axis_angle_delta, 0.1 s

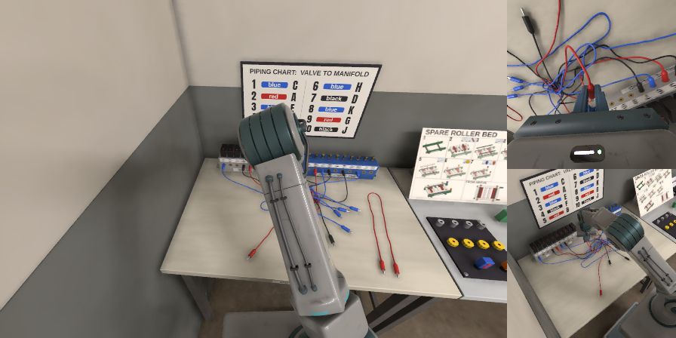R 632 -1 119, 12 -7 -99, 56 83 1, 12. Base. Camera 8 148 707, 75 -2 -66, -2 -100 0

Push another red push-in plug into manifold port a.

position: 2.7 -5.5 0.1; rotation: -0.22 -0.34 0.91 8.6; gripper: 0.0
base: 0.0 0.0 0.0
